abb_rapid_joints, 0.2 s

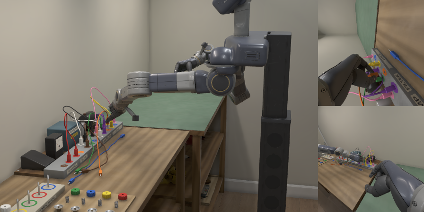R joints 90 55 -37 83 106 -107 -8, 360 -422 242, 0 72 -69, 97 17 17, 14, tips 15 26 124, 15 67 126, 6 44 74, -10 41 66, -21 39 60. L joints 4 85 -110 60 90 -12 -56, 645 -130 84, 74 -12 -66, 17 99 0, 1, tips 16 -36 124, 16 -57 126, 7 -45 63, -10 -43 56, -22 -42 51. Torso joints 588. Base. Camera -120 1926 681, 24 -94 -24, -97 -25 0
T_ROB_R: MoveAbsJ [89.7,54.7,-37.0,82.6,105.5,-106.6,-7.5], vmax, fine, tool0;
T_ROB_R: g_MoveTo 14.2;
T_ROB_R: Set_thumb [15.4,26.2,124.1];
T_ROB_R: Set_index [15.4,67.0,125.6];
T_ROB_R: Set_middle [6.2,43.7,74.2];
T_ROB_R: Set_ring [-9.8,40.6,65.9];
T_ROB_R: Set_little [-21.0,38.8,59.8];
T_ROB_L: MoveAbsJ [4.4,84.6,-109.8,60.4,89.9,-12.0,-56.2], vmax, fine, tool0;
T_ROB_L: g_MoveTo 0.7;
T_ROB_L: Set_thumb [16.4,-35.5,124.3];
T_ROB_L: Set_index [15.8,-57.2,125.9];
T_ROB_L: Set_middle [6.5,-45.3,62.7];
T_ROB_L: Set_ring [-9.9,-42.6,55.7];
T_ROB_L: Set_little [-21.7,-41.8,50.6];
Set_torso [588.0];
Set_base [0.0,0.0,0.0];

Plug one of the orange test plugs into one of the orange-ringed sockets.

T_ROB_R: g_MoveTo 14.0;
T_ROB_R: Set_thumb [15.2,26.1,124.0];
T_ROB_R: Set_index [15.3,66.8,125.5];
T_ROB_R: Set_middle [6.0,43.7,74.4];
T_ROB_R: Set_ring [-9.9,40.6,65.9];
T_ROB_R: Set_little [-20.7,38.8,59.8];
T_ROB_L: MoveAbsJ [4.8,83.4,-107.9,59.9,93.2,-13.6,-61.3], vmax, fine, tool0;
T_ROB_L: g_MoveTo 0.0;
T_ROB_L: Set_thumb [17.4,-49.2,119.5];
T_ROB_L: Set_index [17.9,-42.8,120.8];
T_ROB_L: Set_middle [6.5,-45.1,63.3];
T_ROB_L: Set_ring [-10.2,-42.6,55.7];
T_ROB_L: Set_little [-21.3,-41.8,50.6];
